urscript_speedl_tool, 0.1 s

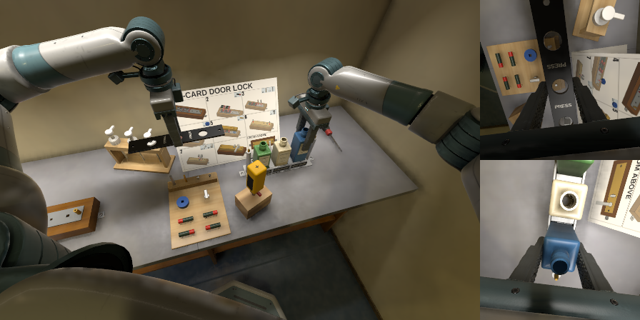R 229 538 515, 0 100 0, -26 0 97, 52. L -188 424 427, 0 100 0, -27 0 96, 45. Base. Camera 664, 0 78 62, 100 0 0

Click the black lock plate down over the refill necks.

speedl(in_tool([-0.002, 0.003, 0.057, 0.00, 0.00, 0.00]), a=5) # right
rq_move(171) # right
speedl(in_tool([0.000, 0.000, 0.000, 0.00, 0.00, 0.00]), a=5) # left
rq_move(185) # left
set_base([0.000, 0.000, 0.00])
